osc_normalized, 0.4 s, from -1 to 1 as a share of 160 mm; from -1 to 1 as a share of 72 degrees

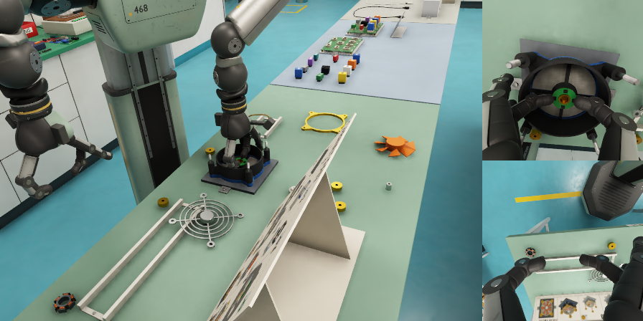R 368 -385 165, -1 0 -100, -41 91 1, 48, tips 0 -34 129, 23 103 129, 0 32 131, -23 99 132. L 379 20 30, 2 1 -100, 47 -88 0, 29, tips 0 26 129, 23 -82 143, 0 -21 131, -23 -83 143. Base. Camera 1059 -462 573, -68 49 -54, 62 78 -8

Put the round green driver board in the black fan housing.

[0.000, 0.000, 0.000, 0.000, 0.000, 0.000, 0.23, 0.000, 0.000, 0.000, 0.000, 0.000, 0.000, 0.000, 0.000, 0.000, 0.000, 0.000, 0.000, 0.003, 0.000, 0.002, 0.000, 0.000, 0.000, 0.48, 0.000, 0.020, 0.002, 0.000, 0.000, 0.000, 0.000, -0.021, 0.002, 0.000, 0.000, 0.000, 0.000, 0.000, 0.000]
